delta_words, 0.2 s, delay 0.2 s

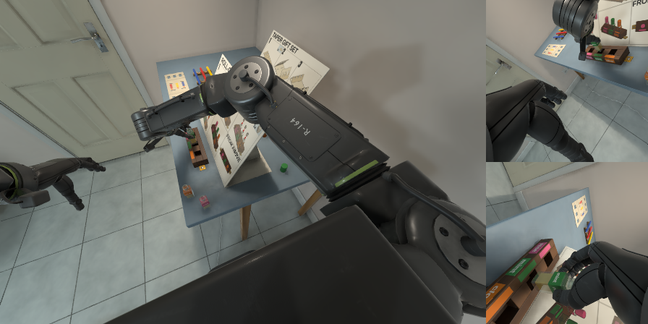R -202 446 447, 52 83 22, -40 0 92, 19, tips 13 22 105, 20 54 105, 6 54 105, -9 36 47, -18 35 43. L -363 349 175, 0 100 0, 5 0 -100, 81, tips 13 10 103, 18 -89 104, 3 -90 105, -11 -90 102, -24 -88 86. Base. Camera 540, 0 82 58, 100 0 0

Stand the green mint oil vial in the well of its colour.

R right 2 down 1 away 1 tipaway 0 close 15t501514496i499495498m499491496r500500500l500500500 L right 0
